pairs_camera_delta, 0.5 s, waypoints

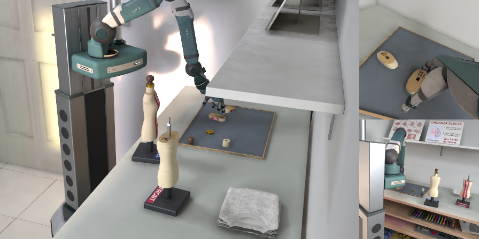R 162 -50 2062, -3 71 70, 86 37 -34, 67, tips 15 -9 124, 15 103 125, 6 43 75. Base. Camera 861, 3 -91 -42

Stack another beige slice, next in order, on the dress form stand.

position x=+14 y=+13 z=-15 rotation rx=+6.2 ry=+16.9 rz=-9.8 grip=-1 thumb thumb_x=+0 thumb_y=+0 thumb_z=+0 index index_x=+0 index_y=+0 index_z=+0 middle middle_x=+0 middle_y=-1 middle_z=+0 | base forward=+0 left=+0 turn_left=+0.0
